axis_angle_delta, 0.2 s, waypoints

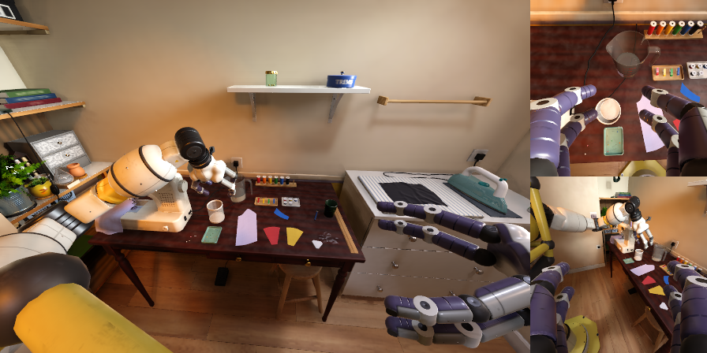R 462 -114 1126, 5 95 -32, 100 -4 4, 202, tips 29 -117 235, 29 116 235, -29 116 235, -29 -116 235. L 737 539 935, 47 13 -88, 29 -96 1, 95, tips 29 60 235, 29 -60 234, -29 -60 234, -29 60 234. Camera 153 35 1446, 79 34 -52, 39 -92 0

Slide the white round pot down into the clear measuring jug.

right position: 0.0 0.0 0.0
left position: -0.1 1.2 -3.1; rotation: 0.37 0.93 0.00 0.7; gripper: 9.5; thumb: 0.0 0.0 0.0; index: 0.0 -0.1 0.0; middle: 0.0 0.0 0.0; ring: 0.0 0.0 0.0
